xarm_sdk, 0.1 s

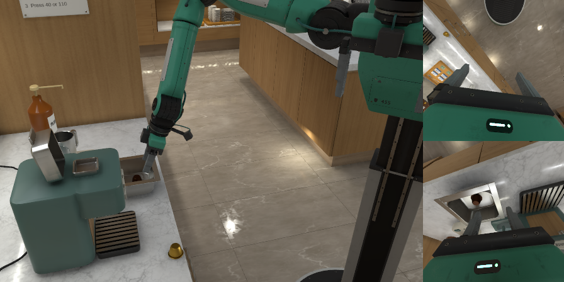R 331 -714 130, 23 -30 -93, 78 63 -1, 58. L 497 -71 571, 0 0 -100, 0 100 0, 110. Camera 1121 -23 825, -75 -43 -51, -49 87 0
right.set_servo_cartesian([331.5, -714.0, 130.3, -179.4, 22.2, 128.9])
right.set_gripper_position(448)
left.set_servo_cartesian([496.9, -70.8, 570.6, 179.9, -0.1, -179.9])
left.set_gripper_position(850)

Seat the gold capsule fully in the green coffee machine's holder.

right.set_servo_cartesian([346.1, -662.5, 131.2, -179.7, 22.2, 134.3])
right.set_gripper_position(467)
left.set_servo_cartesian([496.8, -70.8, 570.6, 180.0, 0.0, -179.9])
